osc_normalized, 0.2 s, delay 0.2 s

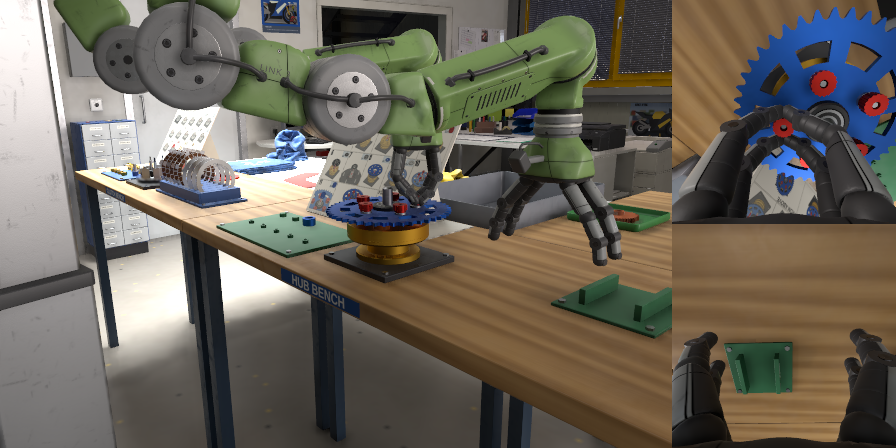R 459 -402 961, 0 0 -100, 16 99 0, 126, tips 19 -81 143, 18 80 143, -18 81 143, -18 -81 143. L 558 -104 976, 0 0 -100, -73 69 0, 0, tips 19 4 146, 18 -6 147, -18 -5 146, -18 5 146. Base. Camera -272 -695 1183, 70 67 -25, 69 -72 -3

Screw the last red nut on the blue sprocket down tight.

[0.000, 0.000, 0.000, 0.000, 0.000, 0.000, -1.00, 0.000, 0.000, 0.000, 0.000, 0.000, 0.000, 0.000, 0.000, 0.000, 0.000, 0.000, 0.000, -0.004, -0.002, -0.004, 0.000, 0.001, -0.717, 1.00, 0.000, 0.000, 0.000, 0.000, 0.000, 0.000, 0.000, 0.000, 0.000, 0.000, 0.000, 0.000, 0.000, 0.000, 0.000]
